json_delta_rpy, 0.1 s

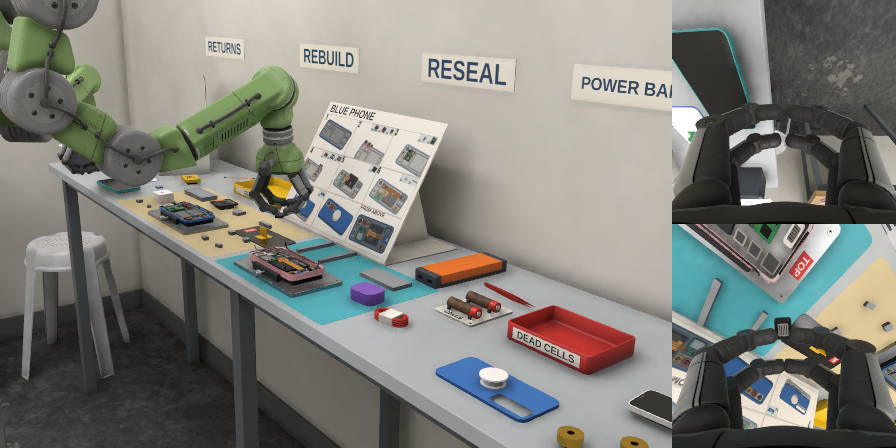R 496 -182 83, 11 9 -99, -64 77 0, 11, tips 18 -14 131, 18 13 131, -18 6 128, -18 -7 128. L 316 544 59, 0 24 -97, -100 3 0, 4, tips 18 10 130, 18 -10 131, -18 -10 131, -18 10 131. Base. Camera -260 -1422 485, 56 78 -28, 81 -58 0

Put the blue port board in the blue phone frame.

{"right": {"grip": 0.00, "index": {"index_x": -0.5, "index_y": 0.9, "index_z": 0.5}, "ring": {"ring_x": 0.0, "ring_y": -1.1, "ring_z": 0.4}}}
